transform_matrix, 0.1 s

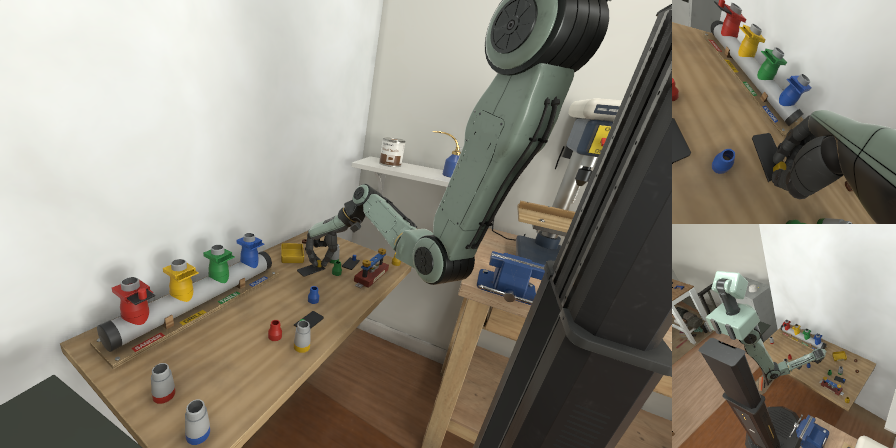R 500 -238 96, 0 -1 -100, 98 20 0, 6, tips 20 43 148, 31 69 150, 8 66 150, -14 48 73. Base. Camera 120 588 610, 35 -85 -38, -90 -41 10
matrix: -0.199 0.980 -0.003 0.500 0.980 0.199 -0.007 -0.238 -0.006 -0.004 -1.000 0.096; gripper: 0.006; thumb: 0.020 0.043 0.148; index: 0.031 0.069 0.150; middle: 0.008 0.066 0.150; ring: -0.014 0.048 0.073
base: 0.000 0.000 0.000

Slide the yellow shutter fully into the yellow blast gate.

matrix: -0.052 0.999 0.004 0.525 0.999 0.052 -0.001 -0.202 -0.001 0.004 -1.000 0.121; gripper: 0.000; thumb: 0.021 0.053 0.145; index: 0.030 0.063 0.148; middle: 0.008 0.061 0.148; ring: -0.014 0.049 0.070
